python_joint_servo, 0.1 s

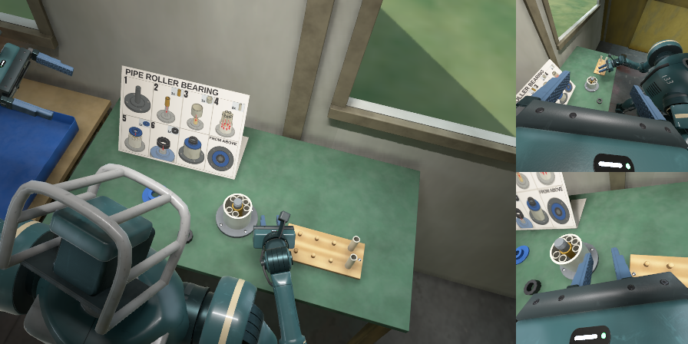R joints -11 32 -4 134 -156 59 12, 438 -226 128, 79 24 -56, 28 -96 0, 34. L joints 81 67 -26 95 -41 92 -31, 370 264 563, 15 -91 -40, -99 -13 -8, 110. Torso joints 473. Base. Camera -162 -266 1262, 55 9 -83, 26 -96 7
right.servo_j([-0.194, 0.567, -0.077, 2.342, -2.729, 1.037, 0.205])
right.gripper.move(0.034)
left.servo_j([1.419, 1.164, -0.451, 1.659, -0.713, 1.601, -0.548])
left.gripper.move(0.110)
torso.move(0.473)
base.move(0.000, 0.000, 0.000)

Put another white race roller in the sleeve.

right.servo_j([-0.251, 0.600, 0.060, 2.304, -2.687, 1.002, 0.223])
